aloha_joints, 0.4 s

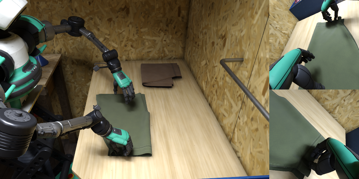R joints 95 54 -125 115 -147 48 -96, 459 -174 31, -2 -1 -100, 99 13 -3, 11, tips 16 35 123, 21 60 125, 4 62 125, -13 62 121, -28 64 109. L joints 84 57 -98 110 75 -44 8, 462 125 99, -4 6 -100, -64 76 7, 85, tips 15 3 125, 21 -97 126, 4 -97 126, -12 -97 122, -28 -98 106. Torso joints 312. Base. Camera 505 -848 773, 2 84 -54, 100 -4 -2
[1.473, 0.987, -1.718, 1.927, 1.304, -0.771, 0.139, 0.89, 0.015, 0.003, 0.125, 0.021, -0.097, 0.126, 0.004, -0.097, 0.126, -0.012, -0.097, 0.122, -0.028, -0.098, 0.106, 1.650, 0.938, -2.173, 2.012, -2.571, 0.833, -1.681, 0.12, 0.016, 0.035, 0.123, 0.021, 0.060, 0.125, 0.004, 0.062, 0.125, -0.013, 0.062, 0.121, -0.028, 0.064, 0.109, 0.312, 0.000, 0.000, 0.000]

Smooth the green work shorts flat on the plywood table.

[1.473, 0.987, -1.718, 1.927, 1.304, -0.771, 0.139, 0.89, 0.015, 0.004, 0.125, 0.021, -0.097, 0.126, 0.004, -0.098, 0.126, -0.012, -0.097, 0.122, -0.027, -0.098, 0.106, 1.615, 0.921, -2.171, 1.985, -2.605, 0.820, -1.657, 0.04, 0.015, 0.038, 0.122, 0.021, 0.058, 0.124, 0.004, 0.060, 0.125, -0.013, 0.062, 0.122, -0.028, 0.064, 0.109, 0.312, 0.000, 0.000, 0.000]
